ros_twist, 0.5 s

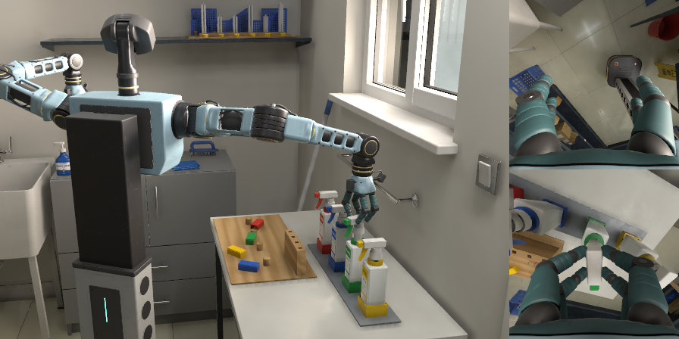R 125 -709 243, -2 1 -100, -65 -76 0, 15, tips 19 -15 129, 19 16 130, -19 16 131, -19 -15 130. L 341 409 436, 0 0 -100, 0 -100 0, 112, tips 19 66 131, 19 -66 131, -19 -66 131, -19 66 131. Base. Camera -1424 -888 840, 91 30 -28, 31 -95 0

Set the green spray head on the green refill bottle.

right_twist: {linear: {x: 0.000, y: 0.001, z: -0.014}, angular: {x: 0.00, y: 0.00, z: 0.00}}
right_gripper: {position: 0.000}
right_thumb: {thumb_x: 0.000, thumb_y: 0.000, thumb_z: 0.000}
right_index: {index_x: 0.000, index_y: 0.000, index_z: 0.000}
right_middle: {middle_x: 0.000, middle_y: 0.000, middle_z: 0.000}
right_ring: {ring_x: 0.000, ring_y: 0.000, ring_z: 0.000}
left_twist: {linear: {x: 0.000, y: 0.000, z: 0.000}, angular: {x: 0.00, y: 0.00, z: 0.00}}
left_gripper: {position: 0.112}
left_thumb: {thumb_x: 0.000, thumb_y: 0.000, thumb_z: 0.000}
left_index: {index_x: 0.000, index_y: 0.000, index_z: 0.000}
left_middle: {middle_x: 0.000, middle_y: 0.000, middle_z: 0.000}
left_ring: {ring_x: 0.000, ring_y: 0.000, ring_z: 0.000}
cmd_vel: {linear: {x: 0.000, y: 0.000}, angular: {z: 0.000}}
